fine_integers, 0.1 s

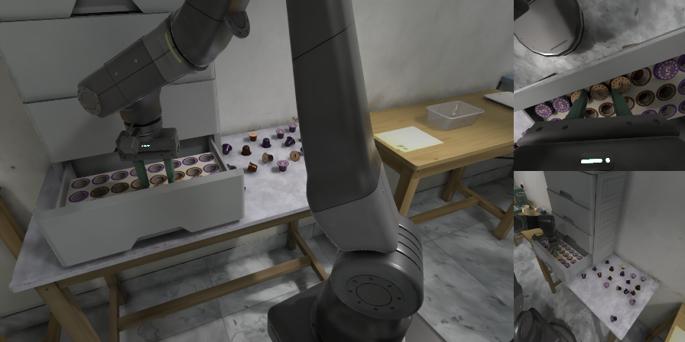R 454 243 143, 0 0 -100, 36 93 0, 45. Base. Camera -117 287 536, 74 -37 -57, -45 -89 -1
45388,24289,14290,-5687,-30880,40,4456,0,0,0

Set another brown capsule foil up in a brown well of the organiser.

45387,24276,14296,-5691,-30878,38,4456,3,16,0
